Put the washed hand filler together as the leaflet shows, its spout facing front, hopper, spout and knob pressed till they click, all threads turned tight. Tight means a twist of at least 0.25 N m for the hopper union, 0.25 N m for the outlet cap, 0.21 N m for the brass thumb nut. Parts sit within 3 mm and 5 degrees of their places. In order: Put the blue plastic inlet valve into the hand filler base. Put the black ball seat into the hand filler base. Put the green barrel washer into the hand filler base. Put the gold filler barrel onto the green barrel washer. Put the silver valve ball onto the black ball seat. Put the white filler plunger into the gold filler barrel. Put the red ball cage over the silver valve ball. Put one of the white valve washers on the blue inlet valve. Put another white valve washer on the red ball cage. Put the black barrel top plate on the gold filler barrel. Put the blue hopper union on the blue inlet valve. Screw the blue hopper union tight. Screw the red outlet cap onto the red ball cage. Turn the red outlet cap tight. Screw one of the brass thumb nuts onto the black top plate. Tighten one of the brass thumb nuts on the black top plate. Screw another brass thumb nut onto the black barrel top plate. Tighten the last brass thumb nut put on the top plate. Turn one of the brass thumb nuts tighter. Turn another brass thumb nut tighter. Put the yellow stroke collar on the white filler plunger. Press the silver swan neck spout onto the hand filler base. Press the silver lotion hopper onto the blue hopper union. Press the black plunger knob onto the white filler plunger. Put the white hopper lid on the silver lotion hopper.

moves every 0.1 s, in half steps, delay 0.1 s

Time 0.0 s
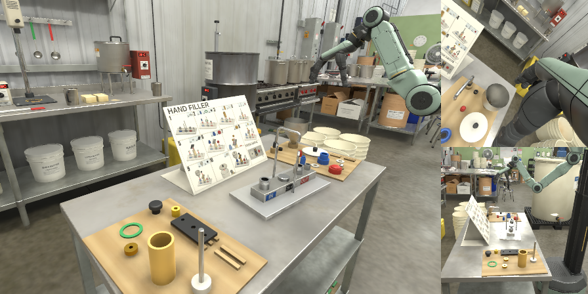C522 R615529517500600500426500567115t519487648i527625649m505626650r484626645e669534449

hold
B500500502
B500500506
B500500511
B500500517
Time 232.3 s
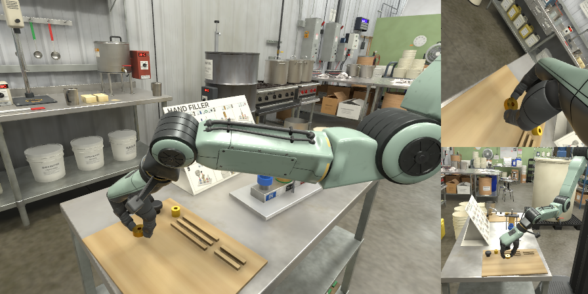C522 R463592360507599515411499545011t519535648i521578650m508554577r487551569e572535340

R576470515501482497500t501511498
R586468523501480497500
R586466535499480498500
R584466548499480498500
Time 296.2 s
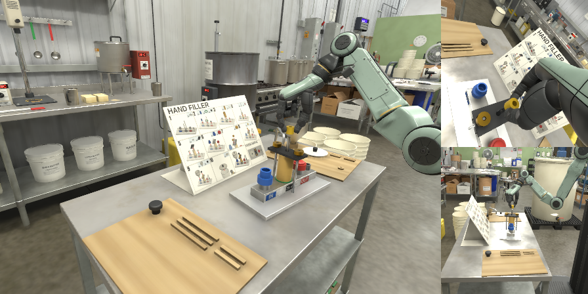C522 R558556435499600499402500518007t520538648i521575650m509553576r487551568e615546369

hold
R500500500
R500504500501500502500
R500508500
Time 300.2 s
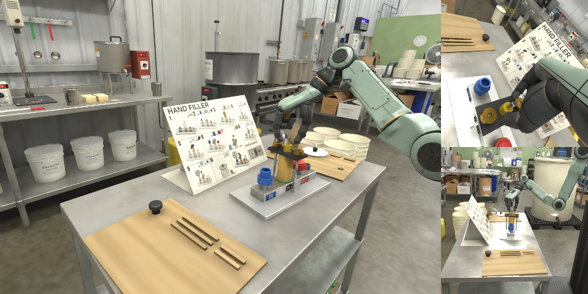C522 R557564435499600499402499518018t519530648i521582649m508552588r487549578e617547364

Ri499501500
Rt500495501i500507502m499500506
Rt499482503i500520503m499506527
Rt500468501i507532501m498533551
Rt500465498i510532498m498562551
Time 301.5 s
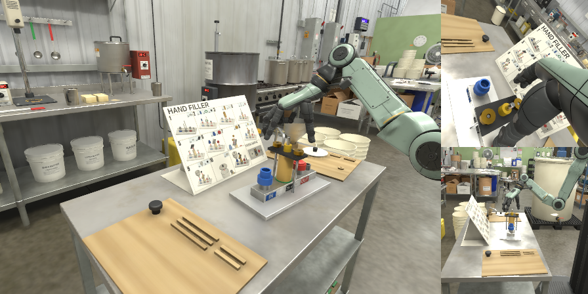C522 R557562435499600499402499518114t519490648i530623650m508624650r487549580e617547365

R493440523500514500500t500510500i501491500m500490500
R491456543498522501500t500509500i501491500m500490500
R488480558498532501500t500510500i500490500m500489500
R488492563498536501500t500511500i500489500m500489500
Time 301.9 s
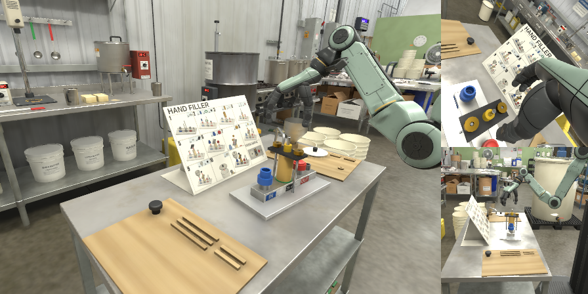C522 R556551442498600499405499531088t520504649i531611650m508611650r487549580e614545372

R489494564498538501500t500510500i500490500m500489500
R491496563498538501500t500509500i500490500m500490500
R495496561500538500500t500509500i500490500m500490500
R496496560501538502500t500509500i500490500m500489500
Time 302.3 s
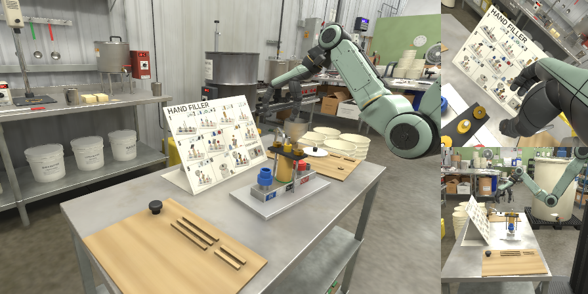C522 R553550456497600497418500557062t520516649i531597650m508597650r487549580e611542379

R498496559501536502500t500508500i500489500m500489500
R500498558501536502500t500509500i500489500m500489500
R501496557501538502500t500508500i500494500m500495500
R503496556501538502500t500504500i500496500m500496500
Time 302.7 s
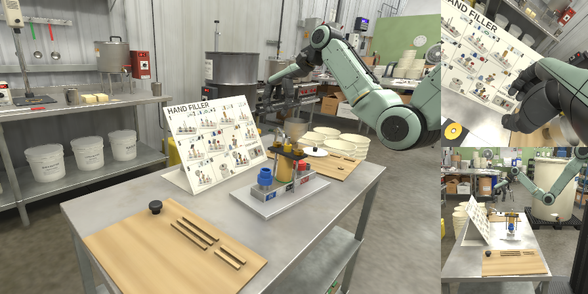C522 R553549469495600497437499578037t520527649i531583650m508583650r487549580e608539384

R504496554501538502500t500500499m500499500
R507496551501538502500t500504499i500496499m500496499r500500499
R509496550500538500500t500502500i500499500m500499500r500499500
R510498548500536500500
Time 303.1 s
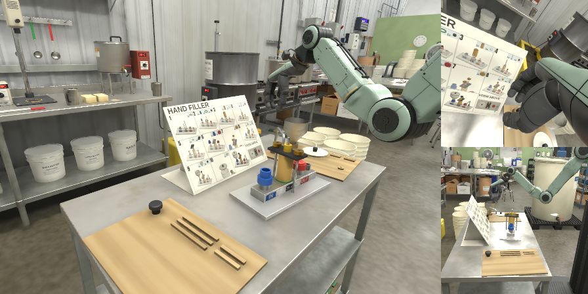C522 R554548481493600498462499593029t520531648i531580650m508580650r487549579e605536388

R510496548501536502500i500501500m500501500r500500501
R512496544501538502500m500501500
R513496541501538502500
R514496538503538501500
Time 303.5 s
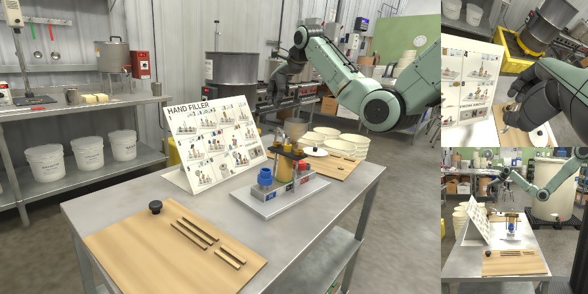C522 R556547491491600499490500599030t520532649i531580650m508580650r487548580e602532393

R514496536503536501500
R513496534501536502500
R514498531501538502500
R515496529501538502500
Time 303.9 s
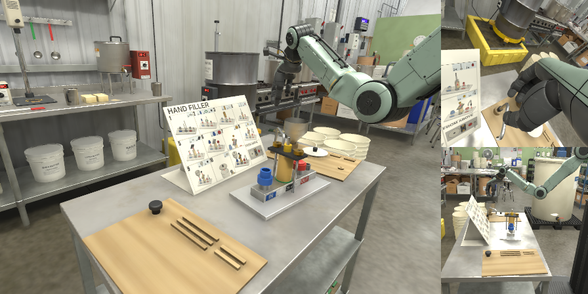C522 R559546499490599502518500598030t520532649i531580650m508581650r487548580e599528398

R515496526501536502500
R514494524501536502500
R514496520500536500500
R513496518502536499500
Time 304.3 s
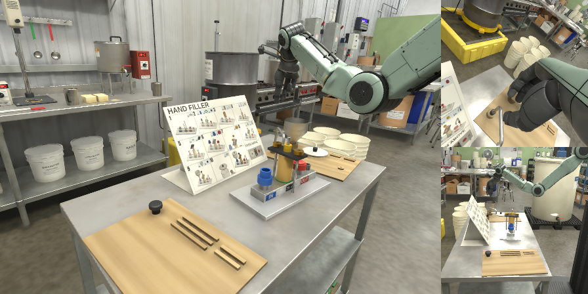C522 R562545505489599506545500589030t520532649i531580650m508581650r487548580e595524402

R514496515503538501500
R513494513503538501500
R513494511501536502500
R512496509501536502500
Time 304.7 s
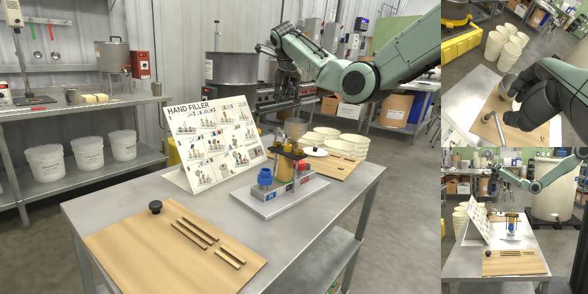C522 R565544509490599510569500572030t520532649i531580650m508581650r487548580e592518406

R511496507500538500500
R507496503500538500500
R504496500503536501500
R503496498503536501500
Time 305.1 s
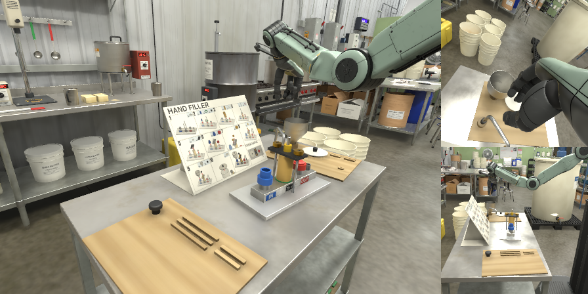C522 R568544510492599513587500550030t520532649i531580650m508581650r487548580e588511411

R502494496500536500500
R502494496500536500500
R501496495502536499500
R498496492502532499500
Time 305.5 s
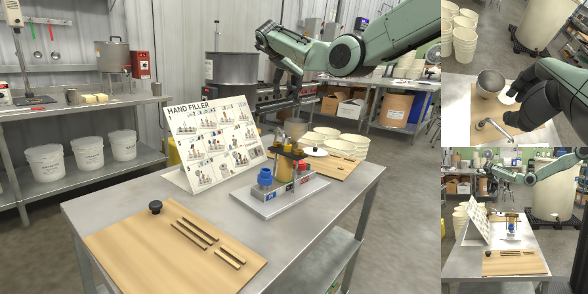C522 R568543510496599516597500524030t520532649i531580650m508581650r487548580e584504415

R497498490501528502500
R498504492501522502500
R497510495500514500500
R497508499
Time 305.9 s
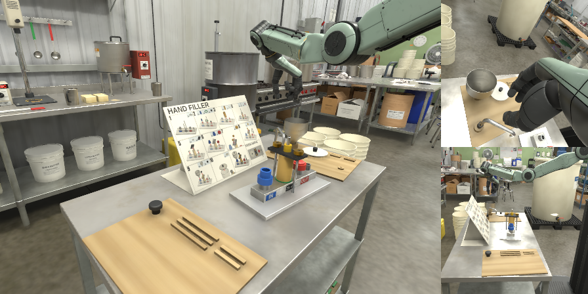C522 R568543508499598518600500504030t520532649i531580650m508581650r487548580e581497418

R500504500500502500500
hold
hold
hold
R500508500e498506501
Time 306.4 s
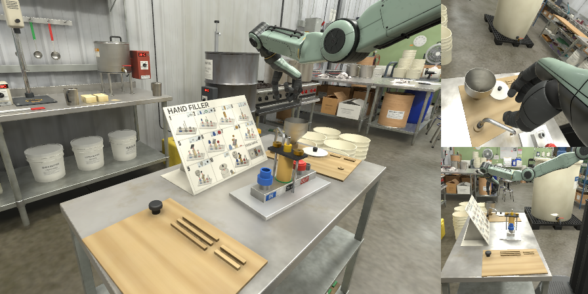C522 R568544508499598518600500502030t520532649i531580650m508581650r487548580e581495419

R498522501e498520501
R500536500e498534501
R500546500e500540500
R500548500e500540500
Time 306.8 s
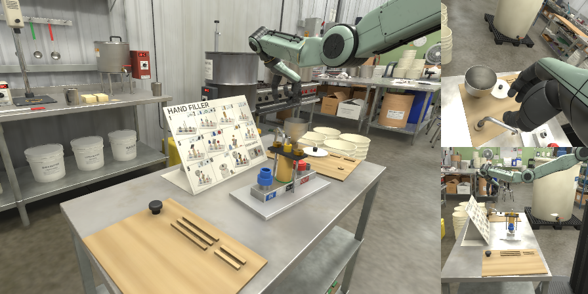C522 R568549508499598518600500502030t520532649i531580650m508581650r487548580e581499419

R500544500e500538500
R500538500e500538500
R499536498e500538500
R499534498e500538500
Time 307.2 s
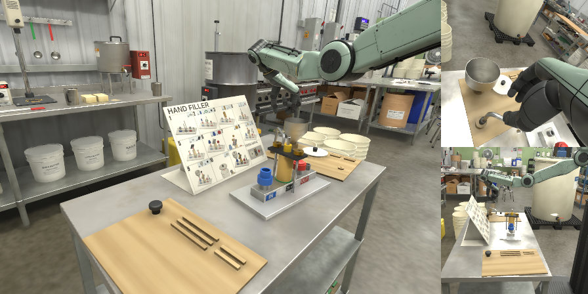C522 R568559508499598518600500502030t520532649i531580650m508581650r487548580e581508419

R500534500e500536500
R500534500e501536502
R500536500e500536500
R500534500e500536500
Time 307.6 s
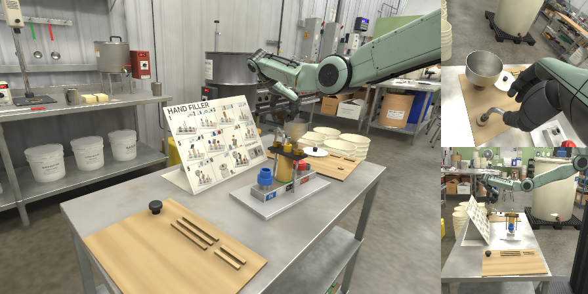C522 R568567508499598518600500502030t520532649i531580650m508581650r487548580e581516419

R500522500e501534502
hold
hold
hold
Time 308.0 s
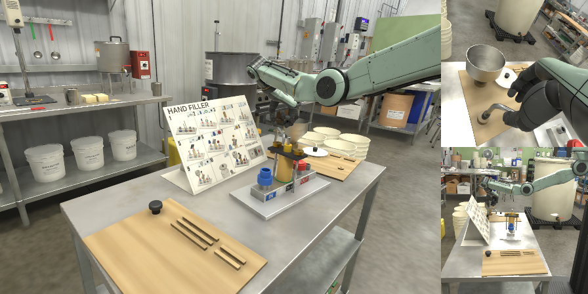C522 R568572508499598518600500502030t520532649i531580650m508581650r487548580e581523419

hold
hold
R499516498t500504500i500498500m500497500
R499530498499500498500t500506500i500495500m500495500
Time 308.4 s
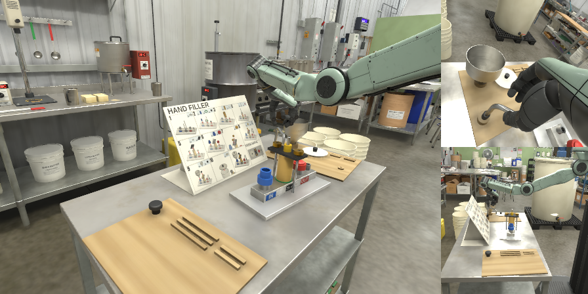C522 R568571508499598518600500502030t520532649i531580650m508581650r487548580e581522419

R501528497m500495500
R499518498t500505500i500495500m500495500
R500510500t500505500i500495500m500495500
R500504500t500505500i500495500m500495500
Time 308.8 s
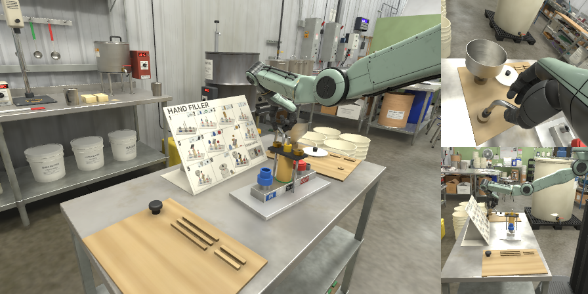C522 R568577508500598517600499502018t520538649i531575650m508575650r487548580e581523418

Rt500505500i500495500m500495500
Rt500503500i500495500m500495500
Rt500500499i500495500m500500499
Rt500506498i499498499m500498499r500500499
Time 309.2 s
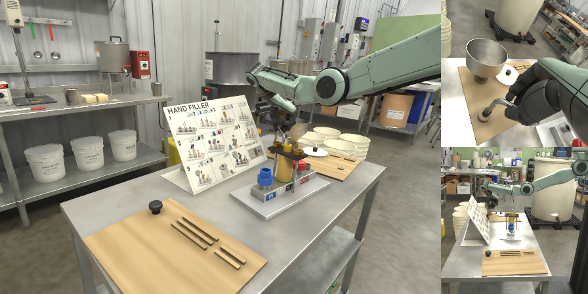C522 R568577508500598518600500502010t520542649i531570650m508570650r487548580e581522418

Rt501515495i499496498m500495497r500500497
Rt502522493i498493497m499491496r500500496
Rt502522493i498491497m499490496r500500496
Rr500500497
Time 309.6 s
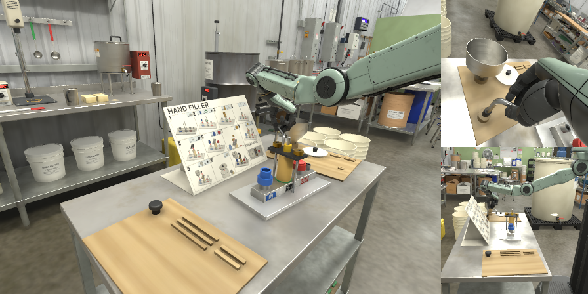C522 R568577508500598518600500502007t520543649i531569650m508570650r487548578e581523418

Rt502520493i498490496r500500497
Rr500500497
Rr500501497
R502494499r500501497e502496499
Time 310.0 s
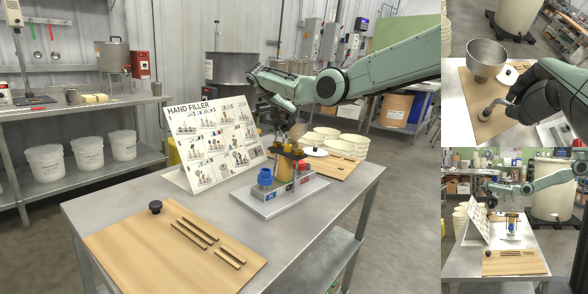C522 R568577508500598518600500502006t520544649i530569650m508570650r487549573e581522418

R502482499e502484499
R500466500m499490495r500501497e500468500
R499456498e500460500
R499448498e500458500
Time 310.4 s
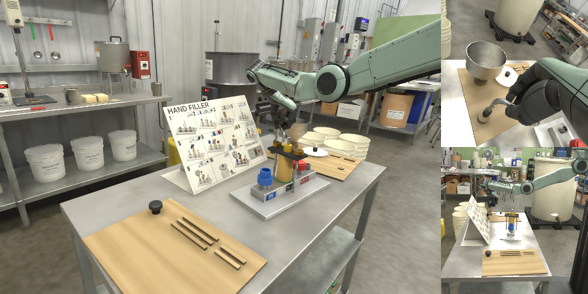C522 R568574508500598517600500502006t520544649i530569650m508569650r487550570e581519418

R500446500r500502499e500458500
R500454500e501458502
R500460500e500458500
R500460500e500458500
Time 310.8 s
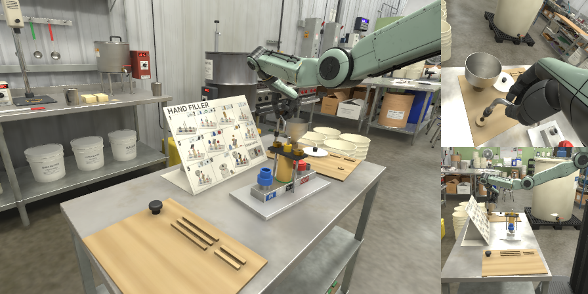C522 R568562507500598517600500502006t520544649i530569650m507569650r487552568e581510418

R500458500e500458500
R500458500e500458500
R500458500e500460500
R500462500e500462500
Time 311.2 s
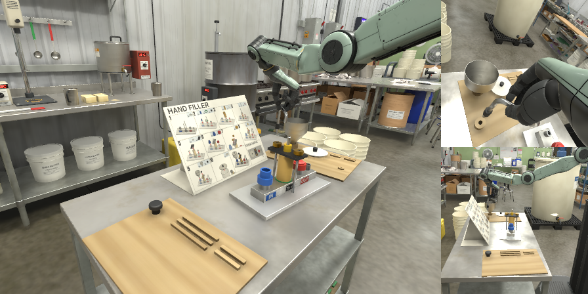C522 R568553508500598517600500502006t520544649i530569650m507569650r487552568e581500418

R500462500e500462500
R500460500e500462500
R500462500e500462500
R502464499e502462499
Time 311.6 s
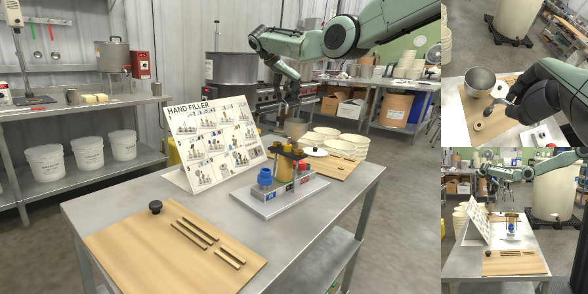C522 R568545508500598517600500502006t520544649i530569650m507569650r487552568e581492418

R500466500e502460499
R500474500e500464500
R499488498e500480500
Rt501520493
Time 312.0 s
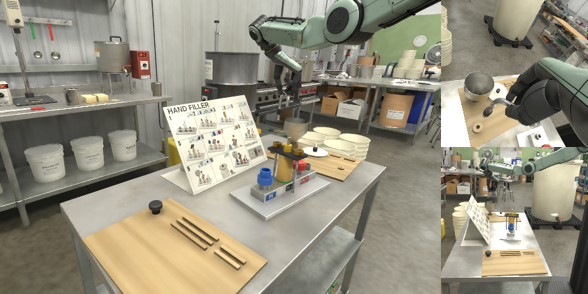C522 R568538508500598518600500502006t520544649i530569650m507569650r487552568e581483418

hold
hold
hold
R492492498498494501500
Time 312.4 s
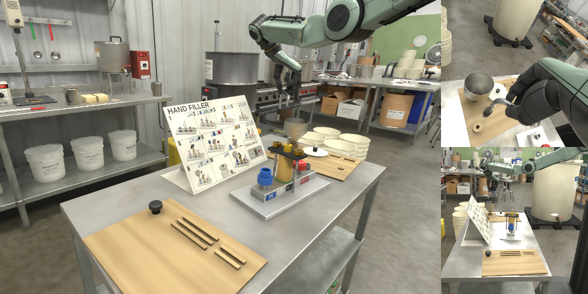C522 R568538508500598517600500502006t519544649i530569650m507569650r487552568e581483418

R483490494498486501500
R475500485498478501500
R475512473497474499500
R486516462499476498500
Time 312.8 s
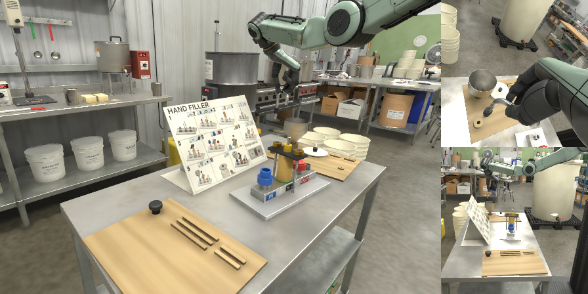C522 R564537506498599516599500512006t519544649i530569650m507569650r487552568e580487416

R500516453500478500500
R509516448498480501500
R518516440497482499500
R526516434497482499500
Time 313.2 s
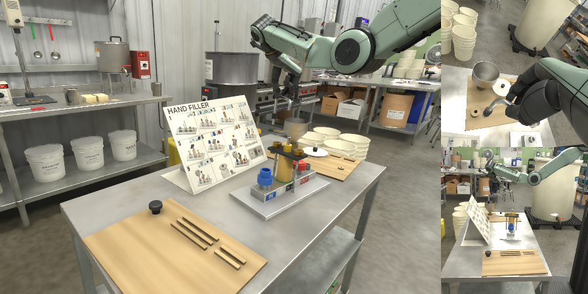C522 R563541496495599514596500529006t519544649i530569650m507569650r487552568e584503405

R533520430499482498500
R540522423499484498500
R548522416497486499500
R551524414497486499500
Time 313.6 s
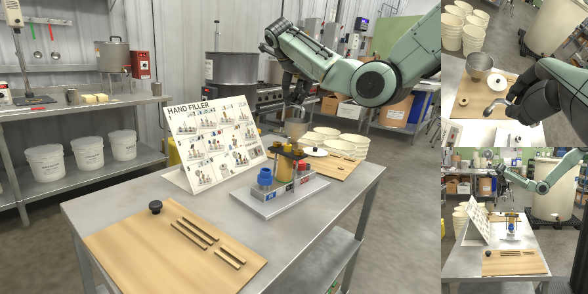C522 R570545480494599513591500542006t519544649i530569650m507569650r487552568e593519389

R551524414496486498500
R550524415496486498500
R548526420499488498500
R543530431499490498500
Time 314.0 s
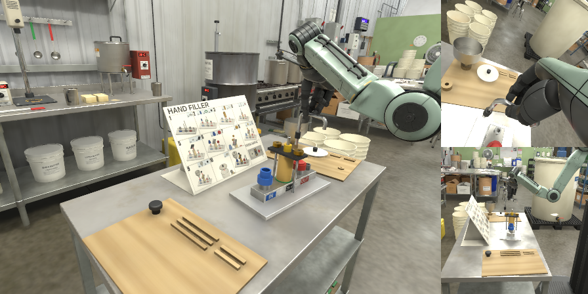C522 R582550461493599511585500552006t519544649i530569650m507569650r487552568e605531371

R534532447497494499500
R518534471497496499500
R506532490
R501520497t500519493
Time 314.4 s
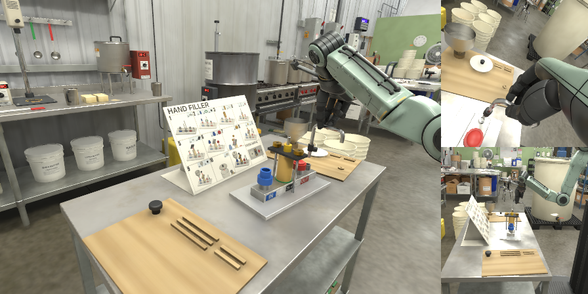C522 R589557449493599510582500557006t519544649i530569650m507569650r487552568e614536358

hold
hold
hold
hold
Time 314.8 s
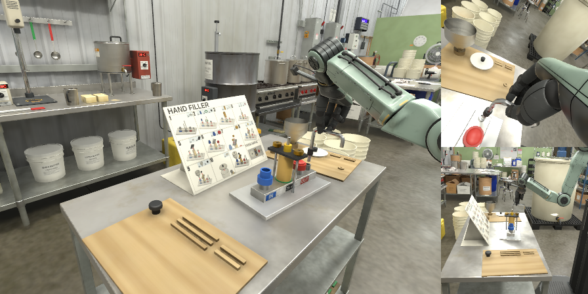C522 R589560449493599509582500557006t519544649i530569650m507569650r487552568e615536357

R499500503
R498504504502496499500
R499508503502494499500
R500510500
